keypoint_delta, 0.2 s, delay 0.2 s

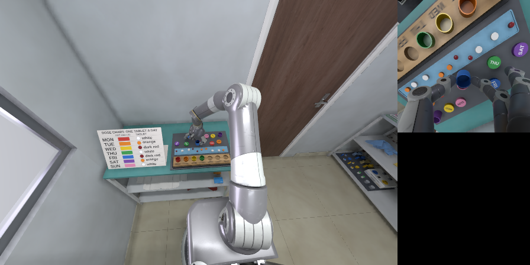R -10 830 627, 0 100 1, -84 0 55, 31, tips 0 -29 176, 30 98 175, 0 26 178, -30 98 175. Base. Camera 921, 0 76 65, 100 0 0

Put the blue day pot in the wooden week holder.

R556500435487501506512501490t500506498i500497502m500491498r500497502 B500500500
